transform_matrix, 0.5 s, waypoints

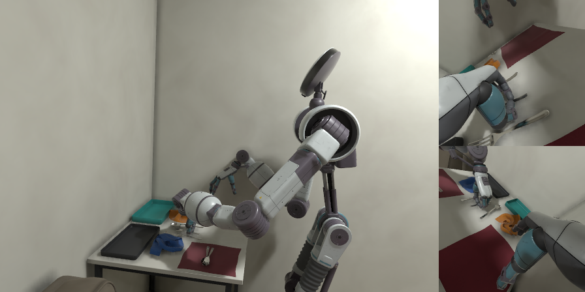R 506 -283 157, 0 0 -100, 92 39 0, 119, tips 21 -14 152, 30 130 154, 6 130 155. L 631 9 4, 0 0 -100, -3 100 0, 0, tips 24 -46 133, 28 -66 135, 9 -54 84. Base. Camera 266 1489 704, 16 -98 -14, -98 -17 6
right matrix: -0.388 0.922 0.000 0.506 0.922 0.388 0.000 -0.283 0.000 0.000 -1.000 0.157; gripper: 0.119; thumb: 0.021 -0.014 0.152; index: 0.030 0.130 0.154; middle: 0.006 0.130 0.155
left matrix: -1.000 -0.027 -0.002 0.631 -0.027 1.000 0.000 0.009 0.002 0.000 -1.000 0.004; gripper: 0.000; thumb: 0.024 -0.046 0.133; index: 0.028 -0.066 0.135; middle: 0.009 -0.054 0.084
base: 0.000 0.000 0.000

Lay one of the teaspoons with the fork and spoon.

right matrix: -0.387 0.922 0.000 0.506 0.922 0.387 -0.001 -0.283 -0.001 0.000 -1.000 0.157
left matrix: -0.999 -0.040 -0.001 0.630 -0.040 0.999 -0.001 0.011 0.001 -0.001 -1.000 0.046; thumb: 0.024 -0.047 0.132; index: 0.028 -0.064 0.134
